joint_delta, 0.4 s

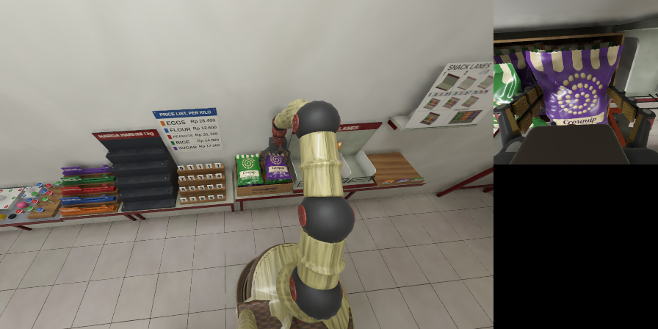R joints 5 36 17 81 0 57 -3, 646 -49 986, -19 1 -98, -2 -100 0, 126. Torso joints 306. Base. Head -6 53. Camera 54 184 1789, 60 -6 -80, -10 -100 0

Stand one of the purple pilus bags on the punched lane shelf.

R500500499499499504500469 B500500500
